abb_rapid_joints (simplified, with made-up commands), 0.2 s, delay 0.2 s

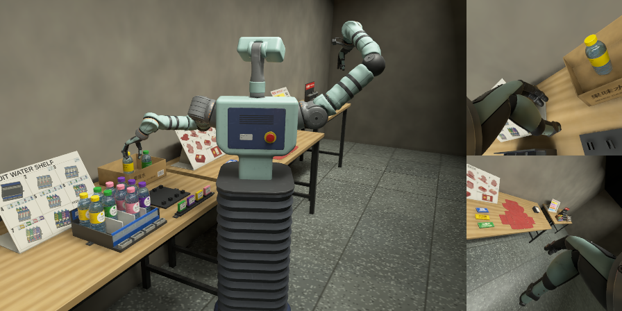R joints 7 130 22 86 152 -94 41, 382 -410 611, 0 0 -100, 100 0 0, 81, tips 13 -10 103, 18 89 104, 3 90 105. L joints 69 13 115 135 -15 -87 -24, 140 589 205, -1 2 -100, -2 -100 -2, 44, tips 13 -11 105, 18 -68 105, 4 -67 106. Torso joints 375. Base. Camera -1565 -8 759, 95 6 -30, 7 -100 0
T_ROB_R: MoveAbsJ [6.8,129.8,22.4,86.2,152.0,-94.0,41.4], v10, fine, tool0;
T_ROB_R: g_MoveTo 80.6;
T_ROB_R: Set_thumb [12.6,-10.4,103.3];
T_ROB_R: Set_index [17.8,89.0,104.3];
T_ROB_R: Set_middle [3.4,89.6,105.3];
T_ROB_L: MoveAbsJ [69.5,12.5,115.3,134.7,-14.8,-86.9,-23.7], v10, fine, tool0;
T_ROB_L: g_MoveTo 43.9;
T_ROB_L: Set_thumb [13.0,-11.0,104.6];
T_ROB_L: Set_index [18.1,-67.7,105.4];
T_ROB_L: Set_middle [3.7,-67.3,105.5];
Set_torso [374.7];
Set_base [0.0,0.0,0.0];

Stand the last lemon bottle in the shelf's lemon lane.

T_ROB_R: MoveAbsJ [6.8,129.8,22.4,86.2,151.9,-94.0,41.4], v10, fine, tool0;
T_ROB_R: Set_thumb [12.6,-10.3,103.3];
T_ROB_L: MoveAbsJ [68.0,20.3,114.1,124.0,0.0,-106.1,-39.8], v300, fine, tool0;
T_ROB_L: Set_thumb [12.9,-11.1,104.6];
T_ROB_L: Set_index [18.1,-67.9,105.4];
T_ROB_L: Set_middle [3.7,-68.0,105.4];
Set_base [0.1,0.0,0.0];
